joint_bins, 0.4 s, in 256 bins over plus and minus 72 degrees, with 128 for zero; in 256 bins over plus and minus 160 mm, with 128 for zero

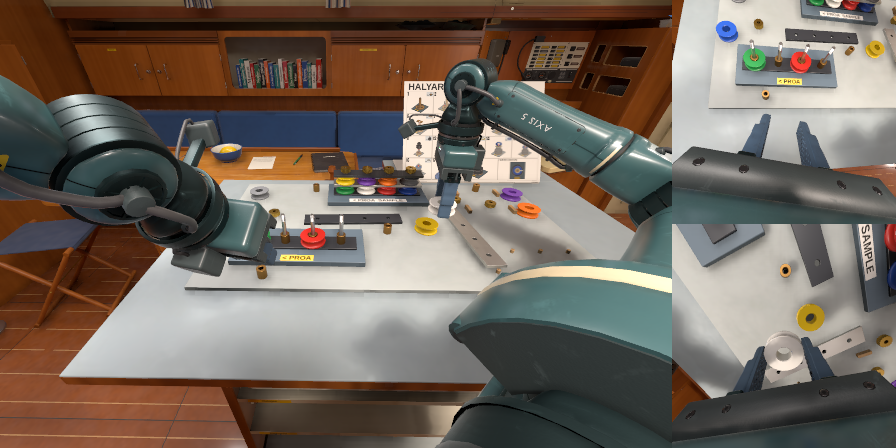R joints 74 95 -53 103 -84 110 -29, 324 -513 107, 0 -1 -100, 63 -78 0, 48. L joints 149 -5 -123 105 -53 24 37, 384 -155 137, 35 -47 -81, -80 -59 0, 38. Torso joints 251. Base. Head -40 33. Camera 97 -57 368, 64 -54 -55, -64 -77 0

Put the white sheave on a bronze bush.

140 100 122 128 125 136 170 88 128 127 127 128 127 127 129 87 131 128 128 128 128 128
